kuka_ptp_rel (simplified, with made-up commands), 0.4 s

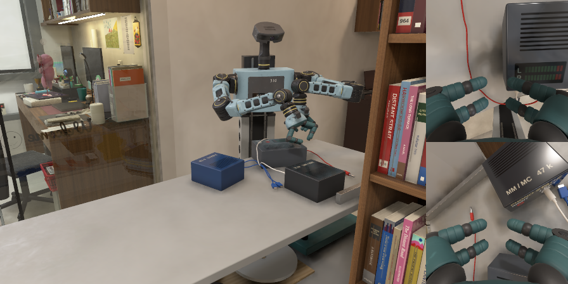R joints 70 8 -60 74 51 -74 147, 626 54 136, 47 36 -81, 6 -93 -37, 26, tips 19 -21 109, 19 21 109, -19 21 109, -19 -21 109. L joints 81 41 -77 124 -100 99 -7, 396 102 114, 13 0 -99, 4 -100 1, 26, tips 19 21 109, 19 -21 109, -19 -21 109, -19 21 109. Torso joints 625. Base. Camera 1893 -429 559, -95 7 -30, 8 100 -2

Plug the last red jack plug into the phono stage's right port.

R: PTP_REL {A1 -1.67, A2 -0.52, A3 4.36, A4 -6.04, A5 2.47, A6 6.81, A7 -2.28}
R: GRIP(26.4)
L: PTP_REL {A1 0.02, A2 8.66, A3 0.39, A4 -4.82, A5 -6.56, A6 -5.89, A7 -15.67}
